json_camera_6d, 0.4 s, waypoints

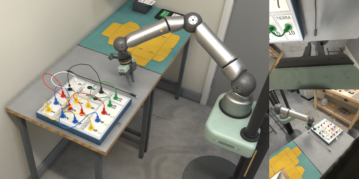R -16 -41 1814, 23 81 54, 43 -58 69, 20. Camera 1284, 6 -74 -67
{"arm": {"position": [-0.016, -0.041, 1.814], "rotation": [-0.875, -0.072, 0.478, 0.426, -0.581, 0.694], "gripper": 0.020}}

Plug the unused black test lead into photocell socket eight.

{"arm": {"position": [-0.013, 0.015, 1.872], "rotation": [-0.644, 0.225, 0.731, 0.543, -0.539, 0.644], "gripper": 0.020}}
